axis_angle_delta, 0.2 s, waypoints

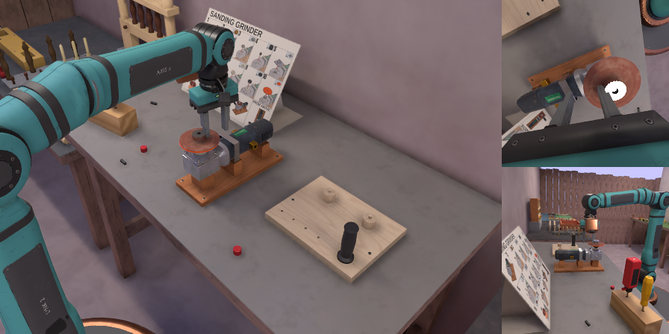R 442 401 176, 0 0 -100, -92 -38 0, 44. Base. Camera 341 -538 810, 16 76 -63, 98 -20 0

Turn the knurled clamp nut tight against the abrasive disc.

position: 0.3 -2.2 -0.1; rotation: -0.32 -0.70 0.63 0.4
base: 0.0 0.0 0.0
